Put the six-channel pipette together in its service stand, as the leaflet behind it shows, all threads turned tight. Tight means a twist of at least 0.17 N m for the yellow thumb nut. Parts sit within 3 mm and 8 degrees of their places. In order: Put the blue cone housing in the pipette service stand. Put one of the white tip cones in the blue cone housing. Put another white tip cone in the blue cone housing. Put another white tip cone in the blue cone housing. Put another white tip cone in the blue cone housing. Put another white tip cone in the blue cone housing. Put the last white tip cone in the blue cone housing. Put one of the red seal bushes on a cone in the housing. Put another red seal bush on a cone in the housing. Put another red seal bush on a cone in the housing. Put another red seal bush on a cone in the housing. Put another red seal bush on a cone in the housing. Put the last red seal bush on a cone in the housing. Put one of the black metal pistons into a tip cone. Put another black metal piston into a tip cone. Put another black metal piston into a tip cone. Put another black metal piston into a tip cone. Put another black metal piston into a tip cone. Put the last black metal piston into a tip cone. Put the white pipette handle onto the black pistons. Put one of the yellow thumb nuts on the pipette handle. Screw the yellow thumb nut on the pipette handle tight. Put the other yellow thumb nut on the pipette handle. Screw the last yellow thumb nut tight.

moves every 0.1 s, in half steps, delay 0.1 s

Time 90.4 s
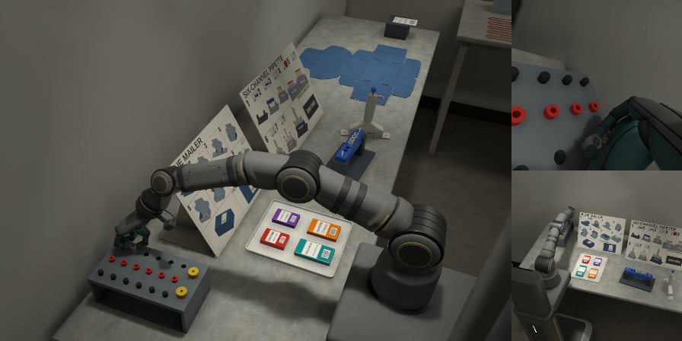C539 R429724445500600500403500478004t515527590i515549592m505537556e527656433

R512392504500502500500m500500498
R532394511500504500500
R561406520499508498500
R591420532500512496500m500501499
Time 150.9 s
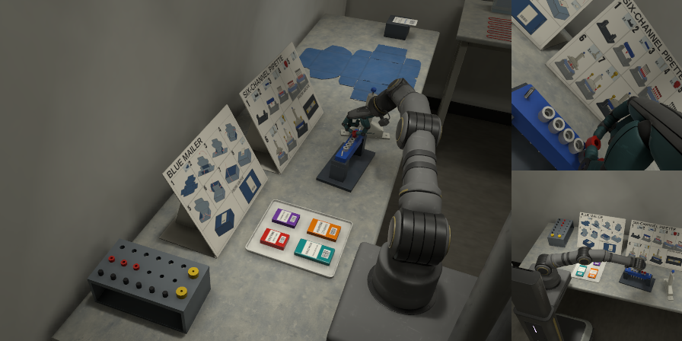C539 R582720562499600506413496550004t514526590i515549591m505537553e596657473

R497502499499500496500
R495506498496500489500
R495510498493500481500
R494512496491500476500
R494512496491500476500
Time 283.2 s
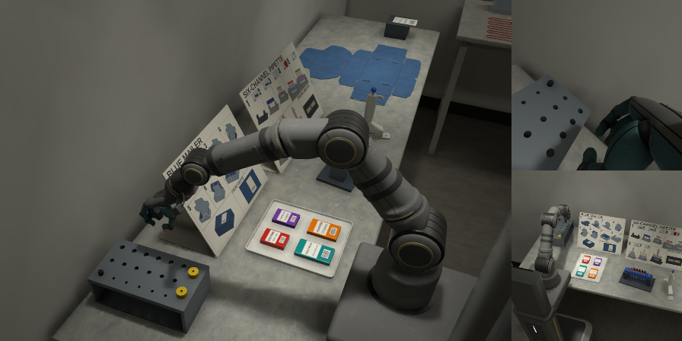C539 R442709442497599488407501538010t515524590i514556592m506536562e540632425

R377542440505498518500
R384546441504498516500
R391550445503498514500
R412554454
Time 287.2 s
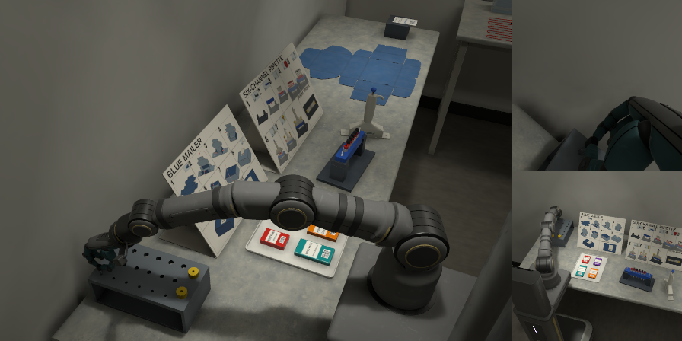C539 R414720427485598490407490537002t515528590i515548592m506536554e523658417

R554400535499500496500m500501499
R580410549496502495500
R600426560496502495500
R611442567497502493500
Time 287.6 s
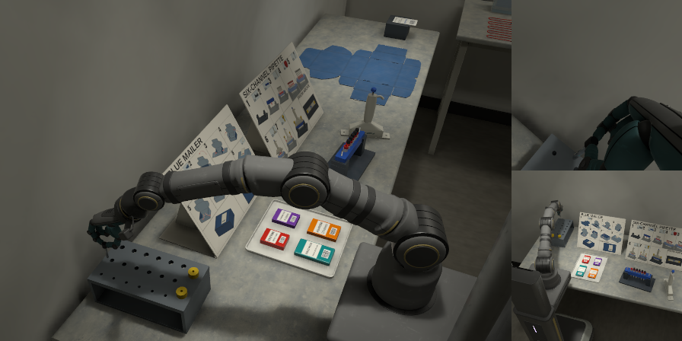C539 R422705432487598489408492537002t515528590i515548592m506537553e531641421

R617452571496502491500
R619462572496502491500
R622466574496502491500
R622470574496500491500
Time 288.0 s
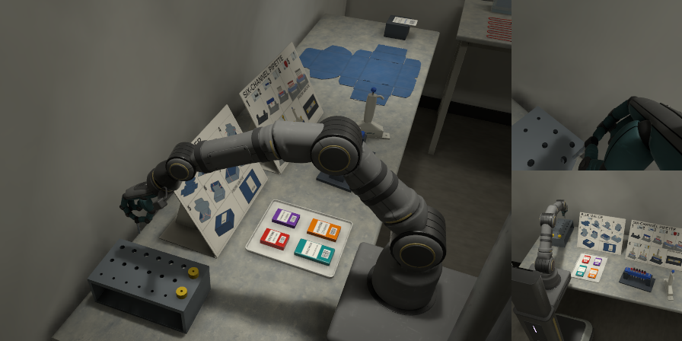C539 R441697444490599487408496539002t515528590i515548592m506537553e545627426

R623472575496500491500
R621474576496502491500
R621476576496502491500
R620480579496502491500
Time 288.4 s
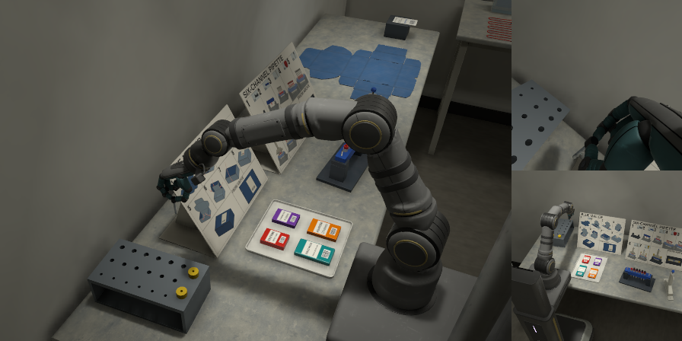C539 R458693454494599486408500539002t515528590i515548592m506537553e556621428

R620482581497502493500
R619486581495502493500
R619488581
R617490582498502494500
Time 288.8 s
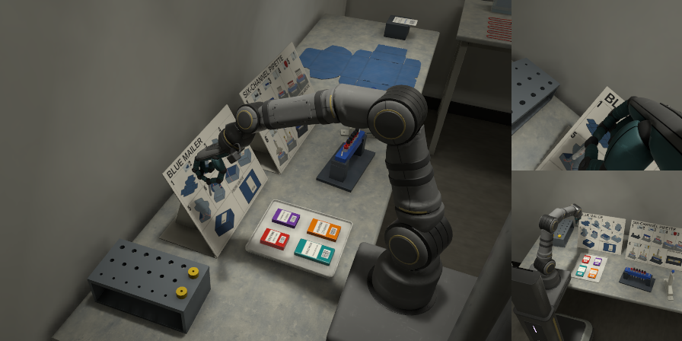C539 R480690469498599484409505540002t515528590i515548592m506537553e569616428

R617492584499502496500
R616496586
R615498589499504498500
R613502590500504500500
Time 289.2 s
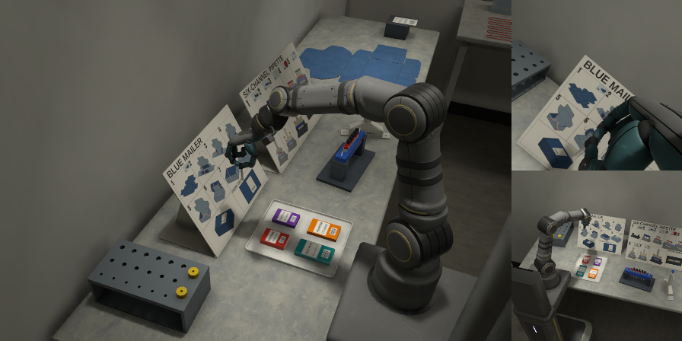C539 R499689483499599483409506541002t515528590i515548592m506537553e575615428

R613504590
R611506590501504502500
R610508593501504504500
R608510594503504503500
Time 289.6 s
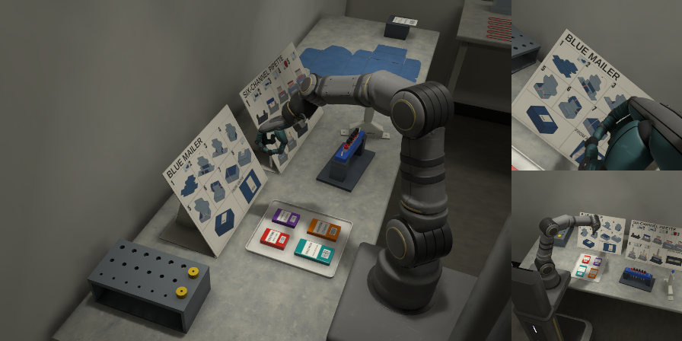C539 R517689497498599483410506543002t515528590i515548592m506537553e577616432

R608514594504504505500
R609516596504504505500
R607520596504504505500
R607522596504504505500
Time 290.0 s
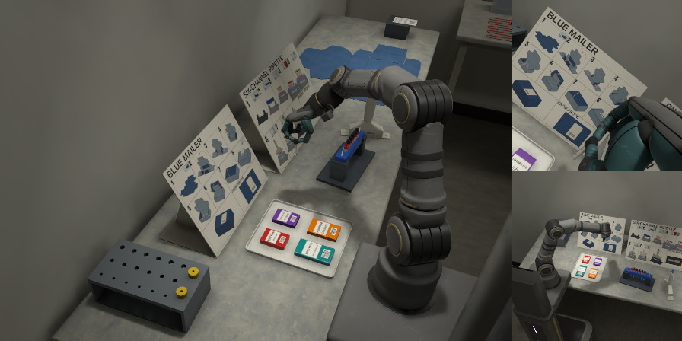C539 R535692513495599485411502545002t515528590i515548592m506537553e580619441

R605526595504504505500
R605528595505506507500
R605530595
R604534593504504505500
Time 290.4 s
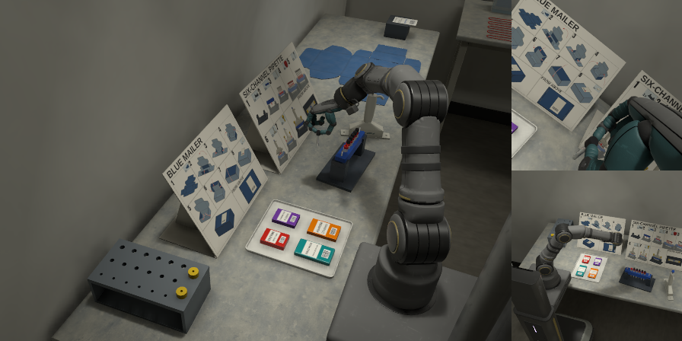C539 R552696529491599487412499547002t515528590i515548592m506537553e584626453

R601538590502504506500
R594544584504504505500
R583550571503504503500
R564556555
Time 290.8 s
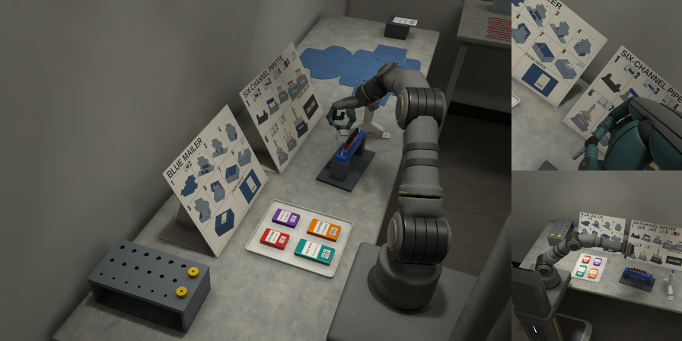C539 R568702544488599489413495549002t515528590i515548592m506537553e591639465

R541548536
R522532519
hold
hold
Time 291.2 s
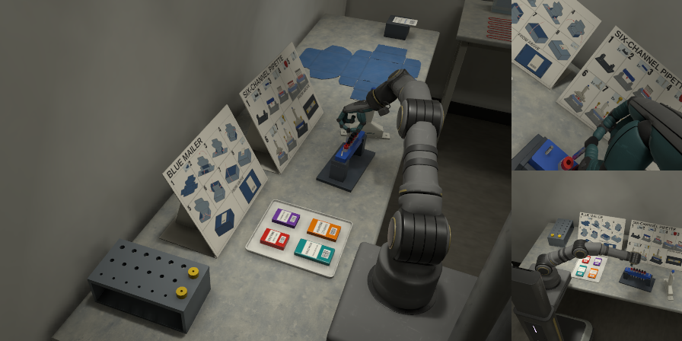C539 R574709550488599489413495550002t515528590i515548592m506537553e593646469

hold
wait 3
R497498497
hold
R495500498
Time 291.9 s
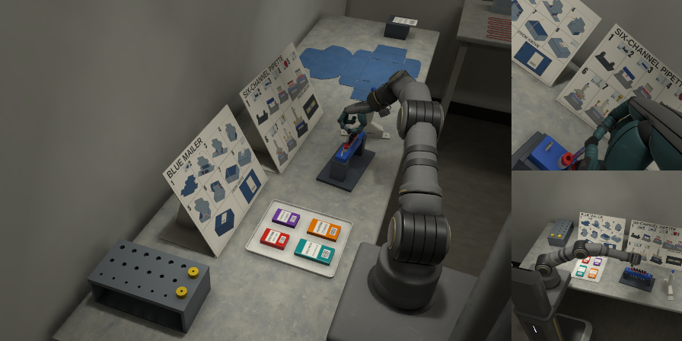C539 R575710550488599490413495550002t515528590i515548592m506537553e593646469

hold
hold
hold
hold
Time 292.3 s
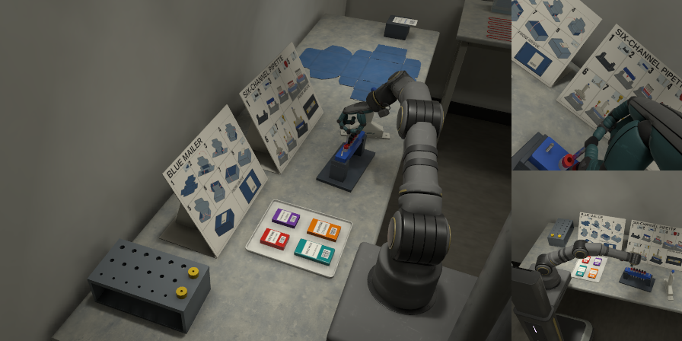C539 R574710550488599490413495550002t515528590i515548592m506537553e593646469

R500502500499500503500
R499506498500500504500
R497510499
R497512499
R497510499501500502500
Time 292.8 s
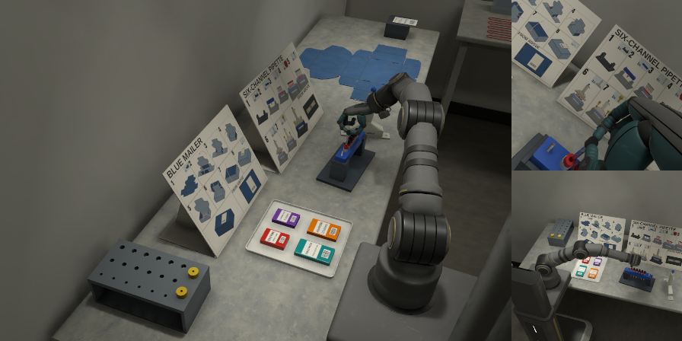C539 R574711549486598489414493550002t515528590i515548592m506537553e594647469

R498510501
R498510501
R498512501
R497514499
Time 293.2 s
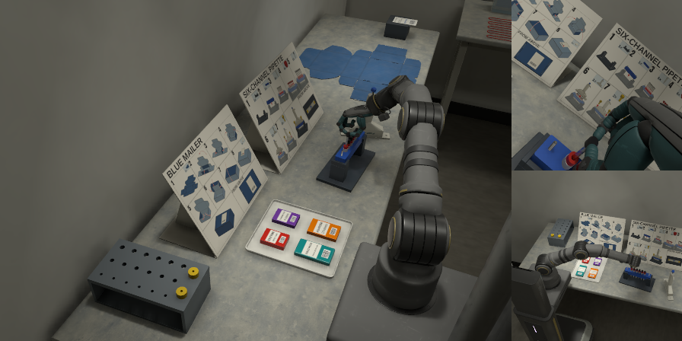C539 R574713550485598490414492550002t515528590i515548592m506537553e594647470

R497516499
R497516499
R500514500
R500514500
